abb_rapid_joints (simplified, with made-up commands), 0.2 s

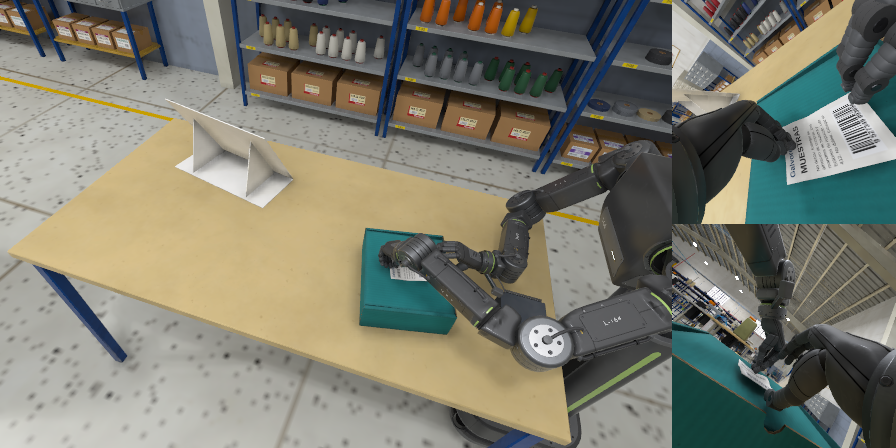R joints 36 9 -79 99 -56 -70 85, 509 112 128, 83 17 -53, 52 10 85, 44, tips 12 7 103, 17 63 105, 4 63 105, -10 62 102, -23 65 92. L joints 65 35 -65 73 85 -60 -29, 617 134 101, 1 0 -100, -52 85 -1, 0, tips 11 -42 102, 18 -37 103, 2 -39 103, -10 -42 102, -23 -44 92. Torso joints 714. Base. Camera 634 799 906, 17 -68 -72, -95 -30 7
T_ROB_R: MoveAbsJ [36.0,8.6,-79.2,99.2,-55.7,-69.7,84.7], v10, fine, tool0;
T_ROB_R: g_MoveTo 43.6;
T_ROB_R: Set_thumb [11.6,6.5,102.8];
T_ROB_R: Set_index [17.4,62.6,105.3];
T_ROB_R: Set_middle [3.9,62.8,105.4];
T_ROB_R: Set_ring [-10.4,62.2,102.0];
T_ROB_R: Set_little [-23.0,64.6,91.9];
T_ROB_L: MoveAbsJ [64.8,34.6,-64.8,73.4,84.6,-59.9,-29.4], v10, fine, tool0;
T_ROB_L: g_MoveTo 0.0;
T_ROB_L: Set_thumb [10.8,-42.1,101.6];
T_ROB_L: Set_index [17.6,-37.1,103.5];
T_ROB_L: Set_middle [2.4,-39.0,103.0];
T_ROB_L: Set_ring [-10.4,-42.3,102.3];
T_ROB_L: Set_little [-23.0,-43.6,92.1];
Set_torso [714.1];
Set_base [0.0,0.0,0.0];

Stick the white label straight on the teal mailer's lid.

T_ROB_R: MoveAbsJ [31.1,12.8,-76.0,108.4,-55.1,-69.2,78.6], v200, fine, tool0;
T_ROB_R: g_MoveTo 36.1;
T_ROB_R: Set_thumb [12.6,13.9,104.2];
T_ROB_R: Set_index [17.4,62.9,105.2];
T_ROB_R: Set_middle [3.9,63.4,105.5];
T_ROB_R: Set_ring [-10.4,62.7,101.9];
T_ROB_R: Set_little [-23.1,64.8,91.9];
T_ROB_L: MoveAbsJ [64.4,34.3,-65.0,72.7,84.6,-59.7,-29.9], v20, fine, tool0;
T_ROB_L: Set_thumb [16.5,-63.9,87.9];
T_ROB_L: Set_index [15.9,-25.8,97.4];
T_ROB_L: Set_middle [4.6,-32.8,99.9];
T_ROB_L: Set_ring [-10.4,-42.9,102.3];
T_ROB_L: Set_little [-23.1,-44.3,92.1];
